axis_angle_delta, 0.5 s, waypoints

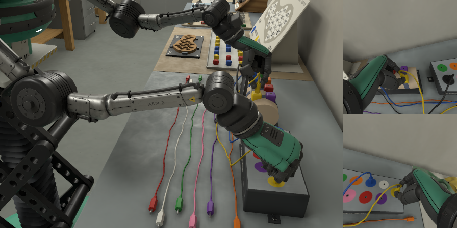R 694 -275 87, 12 24 -96, 95 -31 5, 1, tips 18 36 124, 16 59 126, 6 45 63, -10 43 56, -22 42 51. L 675 51 132, 12 -26 -96, -95 -32 -3, 1, tips 18 -36 124, 16 -60 126, 7 -45 63, -10 -43 56, -22 -42 51. Base. Camera 555 -814 508, -12 86 -49, 99 14 1

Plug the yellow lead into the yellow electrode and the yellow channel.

right position: 0.0 0.0 -0.2; rotation: 0.02 1.00 0.06 0.1; gripper: 0.7; thumb: 0.1 -0.4 -0.1; index: -0.1 0.4 -0.1; middle: 0.0 0.0 0.0; ring: 0.0 0.0 0.0; little: 0.0 0.0 0.0
left position: 0.0 0.0 -0.1; rotation: 0.13 0.99 0.04 0.2; gripper: 0.7; thumb: 0.0 0.5 -0.1; index: 0.0 -0.4 -0.1; middle: 0.0 0.0 0.0; ring: 0.0 0.0 0.0; little: 0.0 0.0 0.0
base: 0.0 0.0 0.0
